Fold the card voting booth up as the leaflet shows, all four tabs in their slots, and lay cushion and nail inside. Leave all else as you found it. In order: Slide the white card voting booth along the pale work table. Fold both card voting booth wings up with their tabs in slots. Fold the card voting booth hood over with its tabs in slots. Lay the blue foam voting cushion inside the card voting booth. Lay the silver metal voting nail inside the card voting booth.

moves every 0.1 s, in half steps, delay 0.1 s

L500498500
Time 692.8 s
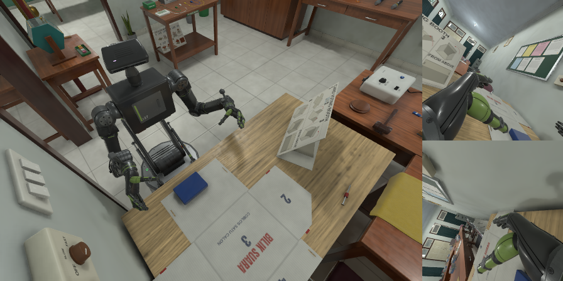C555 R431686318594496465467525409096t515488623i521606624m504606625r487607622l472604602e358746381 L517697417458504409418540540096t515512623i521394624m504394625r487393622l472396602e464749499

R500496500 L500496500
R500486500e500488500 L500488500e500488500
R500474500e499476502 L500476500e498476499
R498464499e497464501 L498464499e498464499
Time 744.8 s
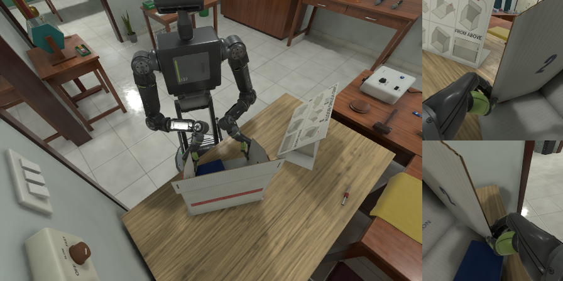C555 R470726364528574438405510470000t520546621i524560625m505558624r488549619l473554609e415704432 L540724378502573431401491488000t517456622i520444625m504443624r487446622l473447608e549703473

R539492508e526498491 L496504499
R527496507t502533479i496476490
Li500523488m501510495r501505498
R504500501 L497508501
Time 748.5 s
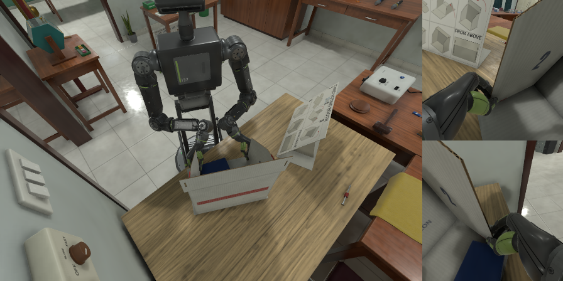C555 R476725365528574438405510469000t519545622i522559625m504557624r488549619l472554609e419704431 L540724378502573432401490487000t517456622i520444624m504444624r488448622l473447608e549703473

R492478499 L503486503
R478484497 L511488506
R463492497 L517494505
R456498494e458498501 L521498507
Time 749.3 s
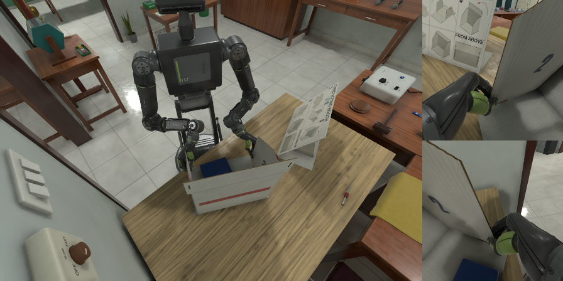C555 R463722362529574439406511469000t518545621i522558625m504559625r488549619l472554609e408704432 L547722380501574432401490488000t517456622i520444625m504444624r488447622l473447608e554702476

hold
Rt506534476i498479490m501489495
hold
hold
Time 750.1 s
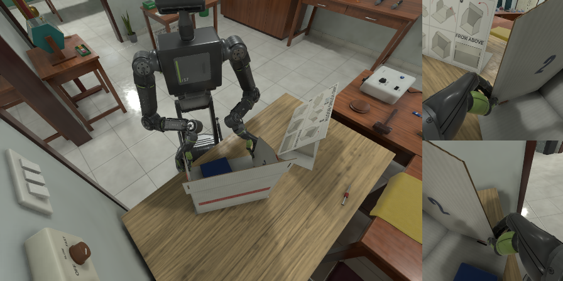C555 R462723362528574439406511469000t516546621i519558625m504559625r488549619l472554609e408704433 L547722380501573432401490488000t517456622i521444625m504444624r488447622l473447608e554702476

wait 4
Lt506466478
hold
hold
hold
R497498501
hold
hold
Rt508534476i500478490
hold
Ri499479490
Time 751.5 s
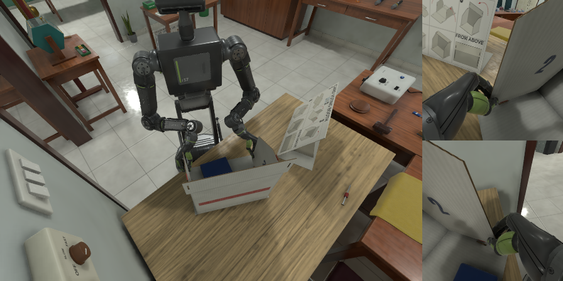C555 R462723362528574439406511469000t519545621i525557625m504559625r488549619l472554609e408704433 L547722380501573432401490488000t517456622i521444625m504444624r488447622l473447608e554702476

Ri495482492
R502498501
R506498502i499479491 L496500499
R510498503 L494500498
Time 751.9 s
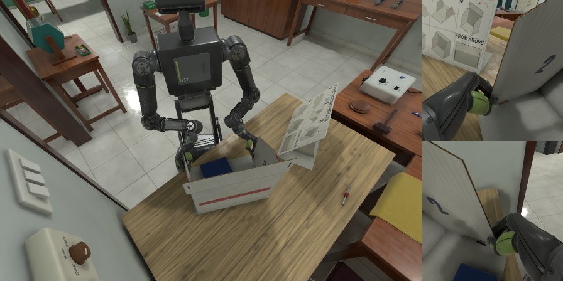C555 R463723362528574439406511469000t518546621i520558625m503559625r488549619l472554609e408704433 L547722380501573432401490488000t517456622i521444625m504444624r488447622l473447608e554702476

R510500503t508533477i501477489
R508500502i504476488 L496502499
R504502501 L497504501
R501504503i499479491 L497506501
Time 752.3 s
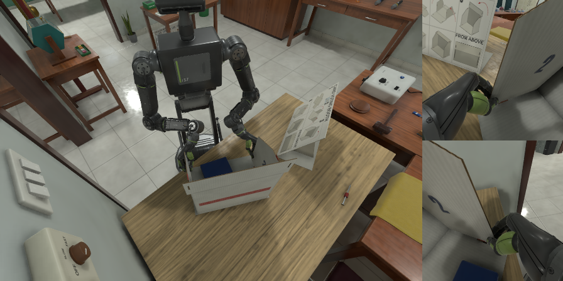C555 R464723363528574439406510469000t519546621i521558625m504559625r488549619l472554609e410704433 L546722380501573432401490487000t518456622i521444625m504444624r488447622l473447608e553702476

L500506500
R499504502i501478490 L498506499
R500506500i503476489 L498508499
R500506500 L498510499
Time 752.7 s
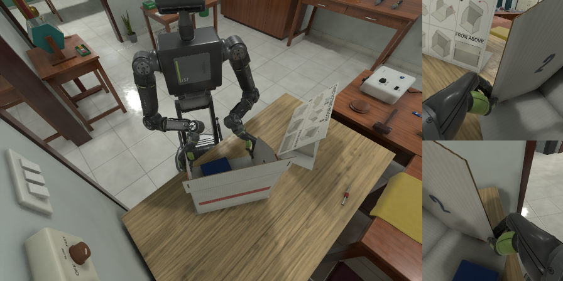C555 R464725363528574439406510469000t518546621i518558625m503559625r488549619l472554609e409704434 L546723380502573432401490487000t518456622i521444625m504444624r488447622l473447608e553702476

R500506500i501477489 L500512500t506466478i498523489m501511495e504498499
R500506500t506533477i499479491 L500510500
R500504500
hold
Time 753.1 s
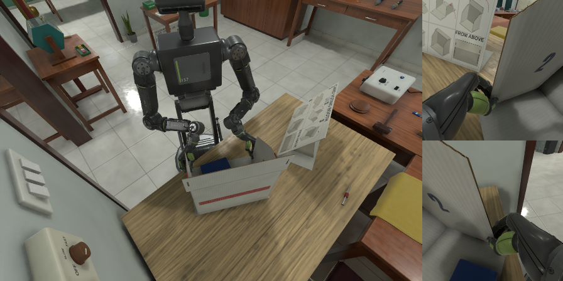C555 R464726363528574439406511469000t520546621i522558625m504559625r488549619l472554609e409704434 L546724380502573432401490487000t518456622i522445625m506444625r488447622l473447608e554702476

Ri497480491
hold
hold
Ri503475488
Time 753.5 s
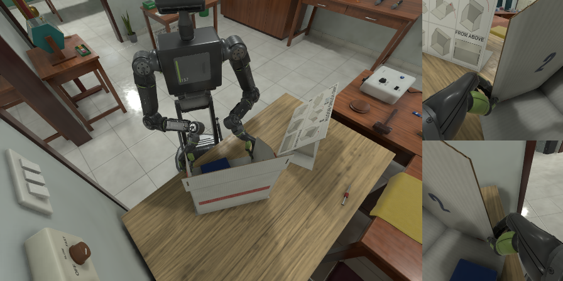C555 R465726363528574438406511469000t518546621i516558625m503559625r488549619l472554609e409704434 L546725380502573432401490487000t519456622i522445625m506444625r488447622l473447608e554702476

hold
R498500499 L497504495
R496498494i500479491 L496502492
R490498486 L490502484t506466478i497523488m499511494
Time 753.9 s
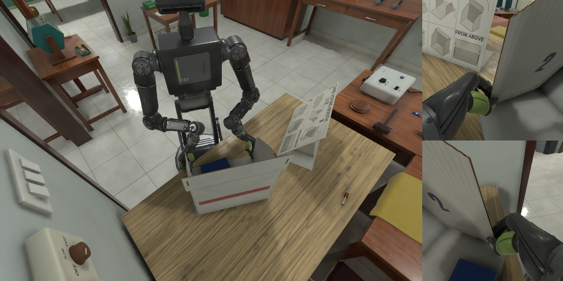C555 R464726363528574439406511469000t520546621i521558625m504559625r488549619l472554609e409704434 L546725380502573432401490487000t519456622i522445625m506444625r488447622l473447608e553702476

R484496478 L483500476
R472498468501502498500t506533478i503475489 L472498462502502501500
R465498457501504498500e480490479 L464498449
R461498452 L459498443499502502500
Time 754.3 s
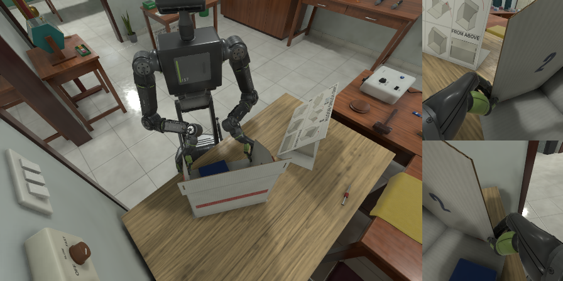C555 R460726357528574438405511470000t519546621i519558625m503559625r488549619l472554609e406703431 L542725373501574432401491488000t519456622i522445625m504444625r488447622l473447608e548703468

R461498450500502500500i499479490 L460500441499504502500
R461498452500502500500 L459500443e472498443
R461496452501502498500i497483492 L461498445501502503500
R462496454501502498500t500534477i492489496 L461498444501504503500
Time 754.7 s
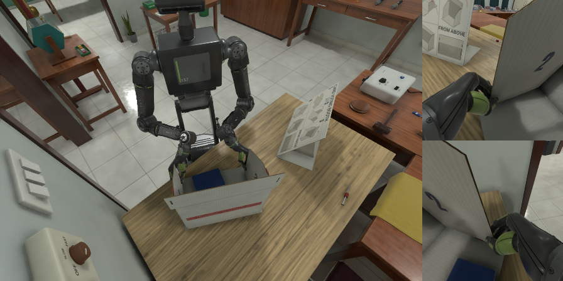C555 R451726346526574438405510472000t524545622i530557625m504558625r488549619l472554609e402701426 L533725361500573432401491490000t519456622i522444625m504444624r488448621l473447608e541703455

R462498454 L461498444
R465496457498502499500i495483493e482486477 L463498450
R470496463t502533478i496478491m501485494l501498500 L469498459499502502500
R481496479 L483498476
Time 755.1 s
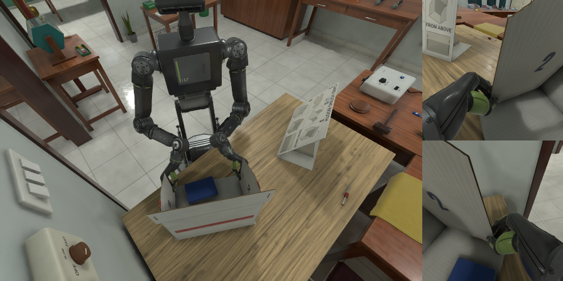C555 R443726335525574437404511474000t521547621i524559626m503560625r488549619l472554609e398698422 L525725349499574432401491491000t519456622i522445625m504444624r488448621l473447608e534700445

Ri494480492 L494498492
R503496503t501535477i492485494m502488495l500498499
Ri493483493
Rt503534477i497477490m502487494
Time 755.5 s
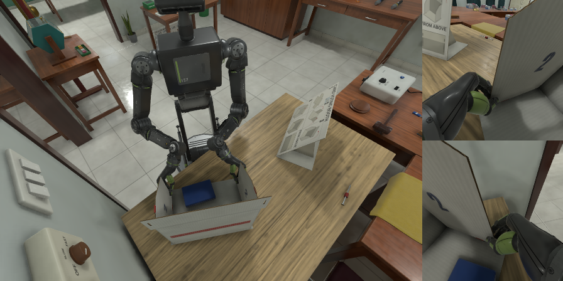C555 R441726334525574437404510474000t520547621i523559626m502559626r488549619l473552608e398698422 L524725346498573432401490492000t519456622i522445625m504444624r488447621l473447608e533700444

Rm502485493 Li498524487r501505498
R501498503500500500500t501523487i498485494m501490496 Lt504476487i498516492m501507496r500503499
Rt500506498i499497499m501498499 Lt501494498i500504499m500502499r500501500
Rt500499500i499502500m500502500r500502500l500502500 Lt500502500i501499500m500499500r500498500l500498500
Rt500497500i500504500m500504500r500504500l500504500 Lt500504500i501497500m499497500r500496500l500496500
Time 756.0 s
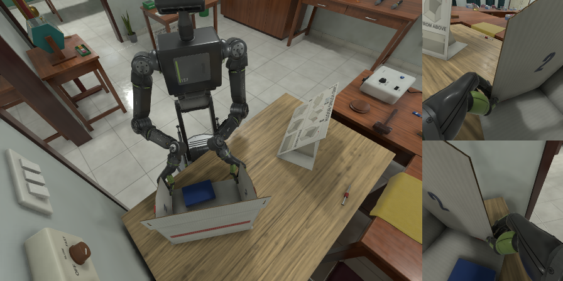C555 R441726334525574437404510474000t520545622i523561626m503561626r488549619l473551608e398698422 L524725346498573432401490492000t518458622i522443625m504443625r488447622l473447608e533700444

R501496503t499492500i500506500m500506500r500510501l500509500 Lt500508500i500494500m500494500r500491500l499491500
Rt497482501i499510499m501511499r500511501l499512501 Lt498515501i500488500m500487500r500487500l499487501
Rt496484502i498506499m501506499r500512502l499514501 Lt498513502i499491500m500492500r500490500l499488501
Ri498502500m501501500r499510502 Lr500493500l500492501
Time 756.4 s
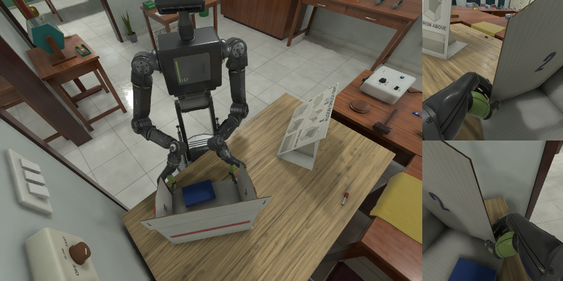C555 R441726334525574437404511474024t518531623i522569625m503570625r488561620l473564609e398698422 L524725346498573432401490492023t517471623i522433625m504432625r488435622l472434609e533700444

Rt498496501i499499500l500506500 Lt498503501
Rt498498501
Ri500499500
Rr500501500
R501494504 L501494504
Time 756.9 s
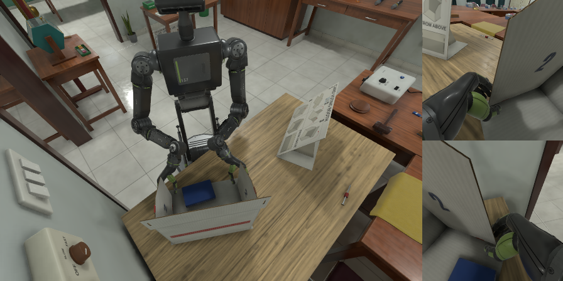C555 R441726334525574437404510474027t515526625i521568626m504568626r487568621l473570609e398698422 L524725346498573432401490492027t515474624i521432625m504432625r488432622l473430610e533700444

R498490512 L498490512
R496488526t500497500i500503500m500503500r500503500l500503500 L497488528
R493484548 L495484549e512510529
R491480567t500494500i500506500m500506500r500506500l500506500 L492482565e514512540
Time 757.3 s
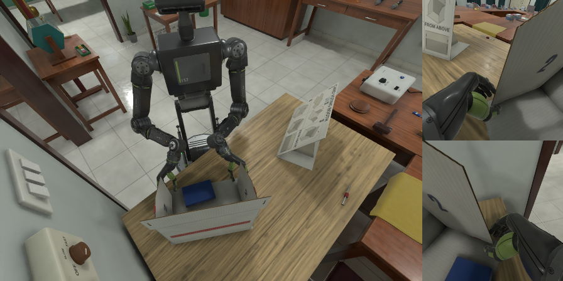C555 R440723341525574437404511474032t515523625i521571626m504571626r487571621l473573609e396699425 L523722354498573432401490492027t515474624i521432625m504432625r488432622l473430610e534702448

R490478579 L488482578e511514550
R490480579t500494500i500506500m500506500r500506500l500506500 L487482580
R489486566500502500500e476500534 L491486567
R493492548e482500524 L493490548
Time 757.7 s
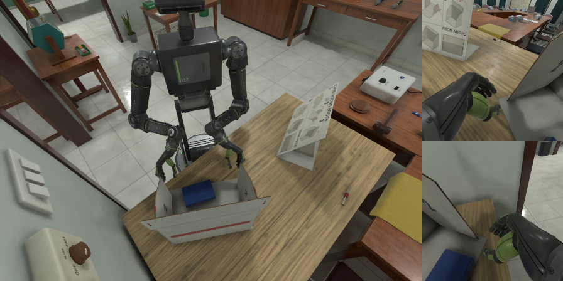C555 R438720355525574437404510474044t515518625i521577626m504577626r487577621l473579609e390699434 L520719368498573432401490492027t515474624i521432625m504432625r488432622l473430610e536704459

R496494524 L496494524
hold
hold
R502500501
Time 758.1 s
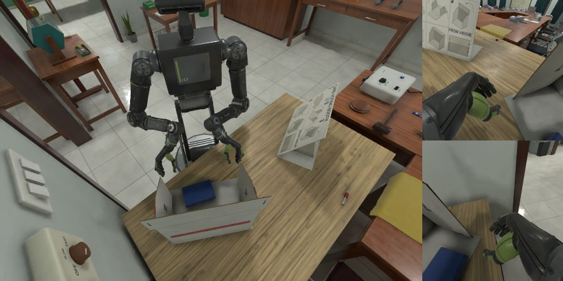C555 R437720358525574437404510474046t515517625i521577626m504577626r487577621l473579609e389699436 L520718371498573432401490492027t515474624i521432625m504432625r488432622l473430610e537705461

hold
hold
R503498503
hold
hold
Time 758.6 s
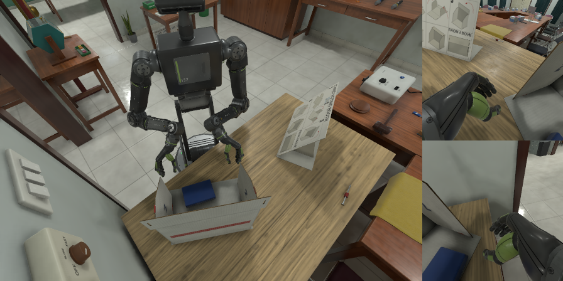C555 R438720359525574437404510474046t515517625i521577626m504577626r487577621l473579609e389700436 L520718371498573432401490492027t515474624i521432625m504432625r488432622l473430610e536705461

R514474490494492511500t500499500r500501500l500501500
R526448479488484524500t500495500i500504500m500504500r500504500l500504500
R533428469483478532500i500505500m500505500r500505500l500504500
R539420464482474536500l500504500e527496456
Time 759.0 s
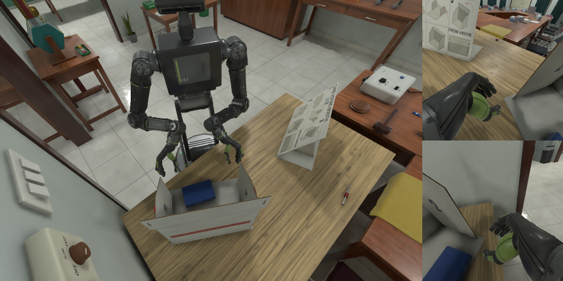C555 R441712355521573435406498466050t515514625i521579626m504579626r487580621l473582609e391699429 L520718371498573432401490492027t515474624i521432625m504432625r488432622l473430610e536705461

R541416463481472538500t500495500i500505500m500505500r500505500l500503500e537502470
R541414463481472540500t500495500i500505500m500505500r500505500l500505500e529494463
R542414461480474538500t500494500i500505500m500506500r500506500l500505500e516482444
R543418459480474538500t501494500i500505500m500505500r500505500l500505499e510472436
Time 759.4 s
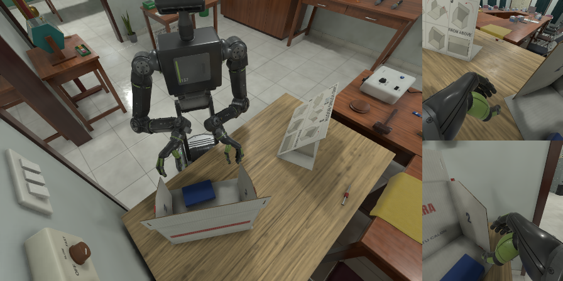C555 R450694346515569429420466450062t514509625i521586626m504586626r487586622l472588609e398697419 L520718371498573432401490492027t515474624i521432625m504432625r488432622l473430610e536705461

R543422457482474536500t501494500i500505500m500505500r500505500l500504499e507470437
R543422457483474534500t500494500i500506500m500506500r500506500l500505498e507466439
R545426458483476532500t500495500e508464444
R545428458483476532500t500494500i500506500m500506500r500506500l500506497e509460446
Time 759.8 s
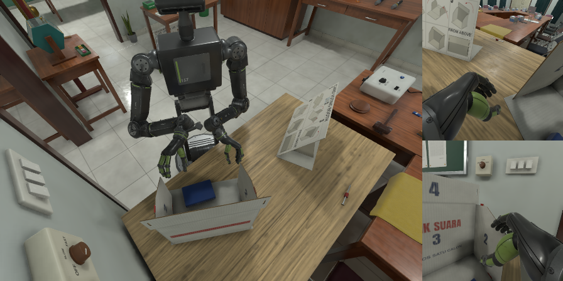C555 R460675334510562422447437443078t515501625i521593626m504593626r487594622l473594607e400690405 L520718371498574432401490492027t515474624i521432625m504432625r488432622l473430610e536705461

R548430455484478531500l500504498e510460449
R547434452485478529500t500494500i500506500m500506500r500506500l499505498e512458449
R549436453487478527500e511456453
R549436451487480527500t500495499i500505499m500506500r500506500l499507497e511452453
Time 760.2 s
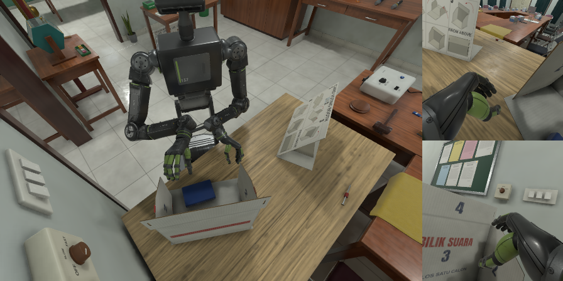C555 R469662325510556418470423444090t515494625i522600626m504599626r487599622l473597606e402680394 L520718371498574432401490492027t515474624i521432625m504432625r488432622l473430610e536705461

R549434451485480527500
R547436450485480527500t500495499i500504499m500505500r500506500l500505497
R544442447488480525500i500503499
R539452443489484520500
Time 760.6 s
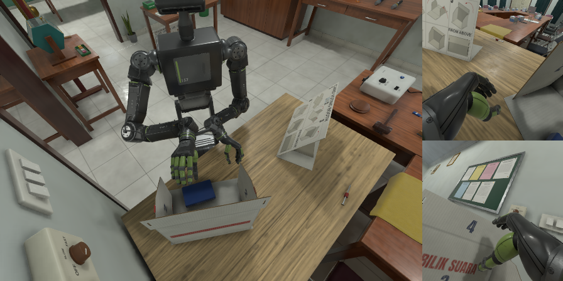C555 R480648313511550414495414449096t515489623i522604625m504605626r487606622l472604603e406669385 L520718371498573432401490492027t515474624i521432625m504432625r488432622l473430610e536705461

R531468434492490512500e519458473
R523482428496494507500
R514490435499496502500
R509496452
